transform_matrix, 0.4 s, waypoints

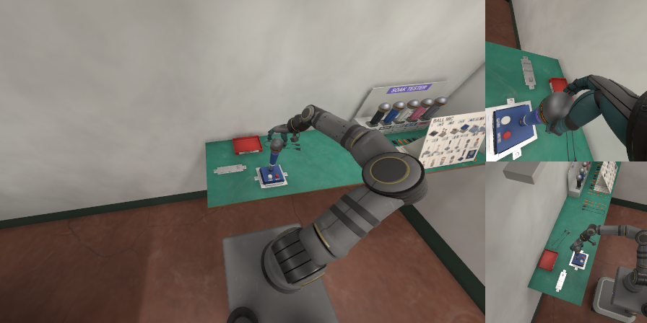R 515 -112 1031, 0 0 -100, 80 60 0, 66, tips 13 0 104, 20 78 105, 6 78 106. Base. Camera 14 144 1557, 62 -12 -78, -18 -98 0
matrix: -0.595 0.804 -0.003 0.515 0.804 0.595 -0.001 -0.112 0.001 -0.003 -1.000 1.031; gripper: 0.066; thumb: 0.013 0.000 0.104; index: 0.020 0.078 0.105; middle: 0.006 0.078 0.106
base: 0.000 0.000 0.000

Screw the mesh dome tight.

matrix: -0.978 0.209 -0.002 0.514 0.209 0.978 0.002 -0.111 0.002 0.002 -1.000 1.030; thumb: 0.013 -0.001 0.104; index: 0.020 0.079 0.105
